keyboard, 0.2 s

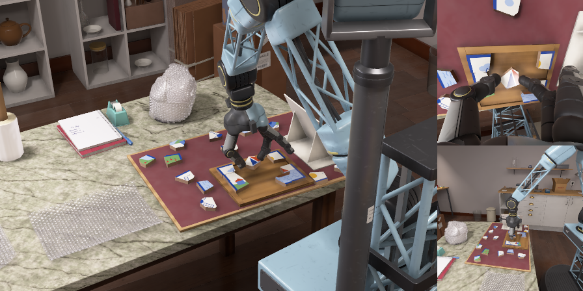R 68 1052 1617, 14 99 6, 92 -15 37, 36, tips 0 -31 176, 30 110 169, 0 28 178, -30 106 171. Base. Camera 1878, -1 53 85, 100 2 0

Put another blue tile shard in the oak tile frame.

> d15 s4 e6 l1 x15
